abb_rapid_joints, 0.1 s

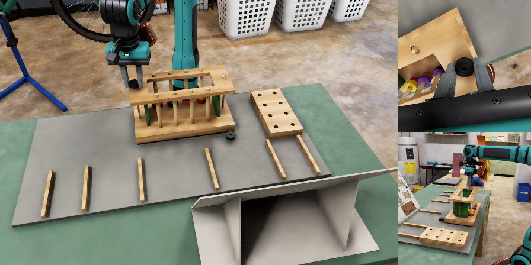R joints 17 -14 104 0 90 166, 490 -137 185, 0 -1 -100, -5 -100 1, 29. Camera 1290 28 749, -72 2 -70, 4 100 -1
MoveAbsJ [17.5,-14.0,104.4,-0.3,89.6,165.7], vmax, fine, tool0;
g_MoveTo 28.7;

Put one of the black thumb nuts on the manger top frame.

MoveAbsJ [17.5,-14.0,104.4,-0.3,89.5,166.0], vmax, fine, tool0;
g_MoveTo 0.0;
